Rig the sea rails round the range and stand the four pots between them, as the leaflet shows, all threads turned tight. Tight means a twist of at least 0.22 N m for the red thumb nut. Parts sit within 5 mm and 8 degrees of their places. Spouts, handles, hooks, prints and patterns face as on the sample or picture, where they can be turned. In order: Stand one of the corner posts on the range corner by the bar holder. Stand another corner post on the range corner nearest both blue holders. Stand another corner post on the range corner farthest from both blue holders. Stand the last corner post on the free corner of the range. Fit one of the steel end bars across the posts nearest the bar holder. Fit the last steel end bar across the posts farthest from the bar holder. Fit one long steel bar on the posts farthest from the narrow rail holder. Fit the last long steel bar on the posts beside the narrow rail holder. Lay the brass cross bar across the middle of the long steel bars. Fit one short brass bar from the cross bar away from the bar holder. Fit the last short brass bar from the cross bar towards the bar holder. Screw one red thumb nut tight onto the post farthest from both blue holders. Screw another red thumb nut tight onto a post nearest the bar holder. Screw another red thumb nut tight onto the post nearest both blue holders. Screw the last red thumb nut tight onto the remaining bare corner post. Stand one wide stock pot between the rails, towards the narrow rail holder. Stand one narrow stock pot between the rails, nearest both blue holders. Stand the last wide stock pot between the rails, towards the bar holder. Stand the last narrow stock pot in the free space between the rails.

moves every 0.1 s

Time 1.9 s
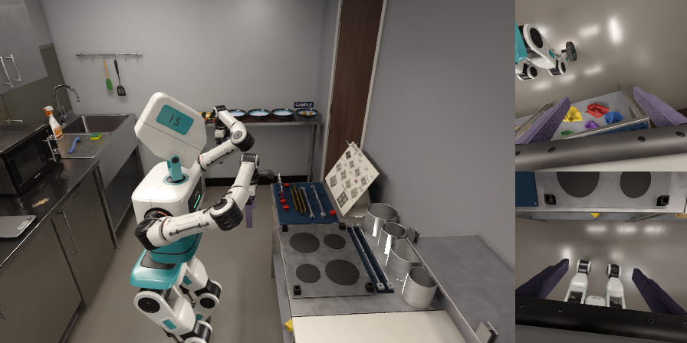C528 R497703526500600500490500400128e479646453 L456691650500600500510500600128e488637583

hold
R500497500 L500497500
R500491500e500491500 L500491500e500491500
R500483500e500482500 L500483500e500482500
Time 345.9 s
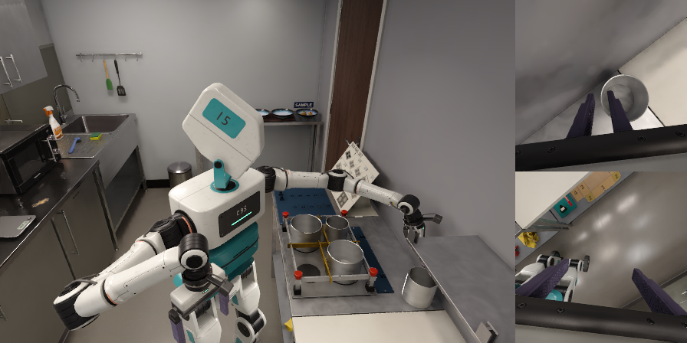C528 R469685381500600500434500425128e401650373 L669726479537591480454499411026e588668542

hold
hold
hold
L501508501
L501516501501501500500
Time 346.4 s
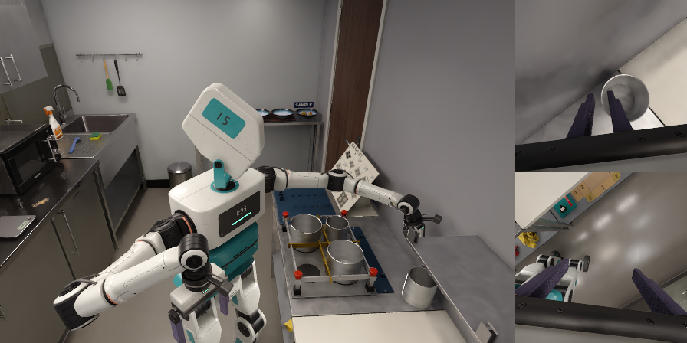C528 R469685381500600500434500425128e401650373 L670728479537591480454499411026e588668542

L501520500
L501521500
L500519500
L500516500
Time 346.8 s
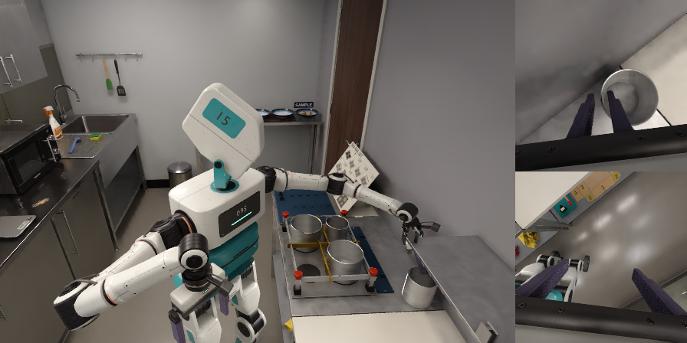C528 R469685381500600500434500425128e401650373 L670737479537591480453500412026e588672541

L500509500
hold
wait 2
L500500500500500500474
hold
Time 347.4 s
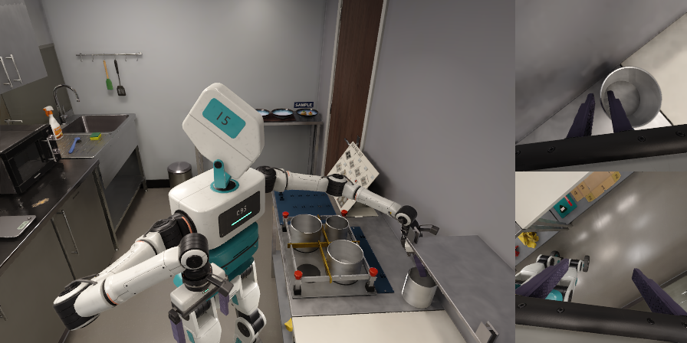C528 R469685381500600500434500425128e401650373 L670739479537591480453500412026e588673541

hold
hold
hold
hold
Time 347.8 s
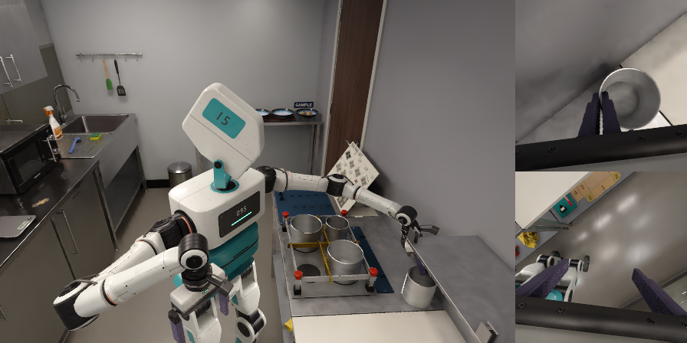C528 R469685381500600500433500425128e401650373 L670739478537591480453500412006e588673541

L499496502
L496488501
L493478499
L489471497
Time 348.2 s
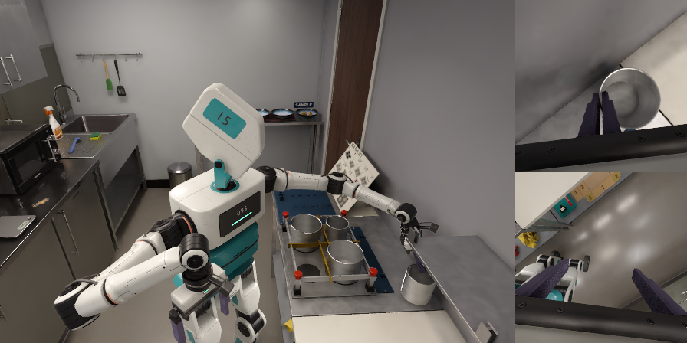C528 R469685381500600500434500425128e401650373 L669736479537591481453501412006e588671543

L488467498
L488468499
L489469500
L489471499499502500500
